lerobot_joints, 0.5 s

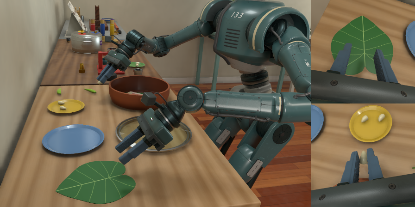R joints 53 32 -56 104 -146 70 38, 580 -86 107, 67 27 -69, 36 -93 -1, 16. L joints 28 68 -35 102 -140 44 39, 569 413 79, 78 3 -62, 3 -100 0, 42. Torso joints 391. Base. Camera 662 1028 466, -24 -89 -38, -97 24 5
{"right_j1.pos": 52.5, "right_j2.pos": 31.6, "right_j3.pos": -55.7, "right_j4.pos": 103.9, "right_j5.pos": -145.9, "right_j6.pos": 69.9, "right_j7.pos": 37.6, "right_grip.pos": 14, "left_j1.pos": 27.9, "left_j2.pos": 67.7, "left_j3.pos": -35.3, "left_j4.pos": 101.9, "left_j5.pos": -139.9, "left_j6.pos": 44.2, "left_j7.pos": 38.8, "left_grip.pos": 38, "t1.pos": 391.4, "forward.pos": 0.0, "left.pos": 0.0, "turn_left.pos": 0.0}

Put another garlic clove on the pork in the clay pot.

{"right_j1.pos": 43.4, "right_j2.pos": 46.8, "right_j3.pos": -53.7, "right_j4.pos": 126.9, "right_j5.pos": -141.7, "right_j6.pos": 78.1, "right_j7.pos": 43.4, "right_grip.pos": 9, "left_j1.pos": 27.9, "left_j2.pos": 67.7, "left_j3.pos": -35.3, "left_j4.pos": 101.9, "left_j5.pos": -140.0, "left_j6.pos": 44.3, "left_j7.pos": 38.8, "left_grip.pos": 38, "t1.pos": 391.4, "forward.pos": 0.0, "left.pos": 0.1, "turn_left.pos": 0.0}
